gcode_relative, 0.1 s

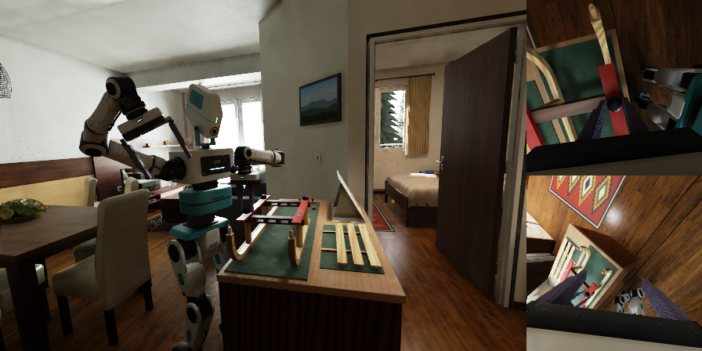R 407 -435 445, 26 32 -91, -60 -69 -42, 128. L 382 -50 200, 0 0 -100, -96 -30 0, 41. Base. Camera 1105 -858 504, -60 79 -14, 80 60 -5

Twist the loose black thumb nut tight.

T2 G91 G1 X0.8 Y-0.6 Z0.0 A0.0 B0.0 C6.8 S40.8
